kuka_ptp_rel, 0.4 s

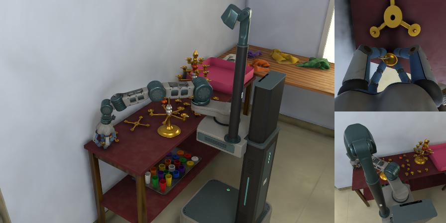R joints -14 -35 79 33 8 59 -108, 625 459 29, 15 6 -99, -86 50 -10, 34, tips 0 -27 157, 26 0 157, 0 26 157, -27 0 157. Torso joints 593. Base. Camera -709 1617 1273, 51 -69 -51, -80 -60 0

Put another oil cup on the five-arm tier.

PTP_REL {A1 14.72, A2 -16.60, A3 -10.73, A4 12.69, A5 0.06, A6 -1.88, A7 1.96}
GRIP(19.0)
